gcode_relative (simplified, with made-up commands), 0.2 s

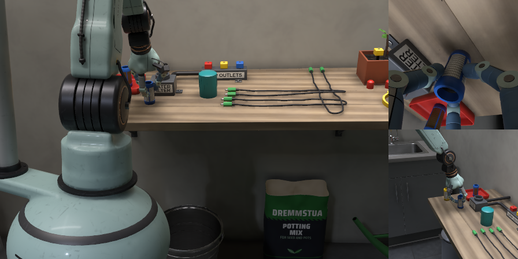R 423 162 52, 30 11 -95, -67 73 -13, 28, tips 0 -21 146, 18 11 146, -21 12 147. Camera -715 -557 582, 80 40 -45, 43 -90 -4

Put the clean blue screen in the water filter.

G91 G1 X-0.1 Y-0.1 Z3.3 A0.0 B0.0 C0.0 S13.3
M100 (middle) 0.9 -0.4 -1.0
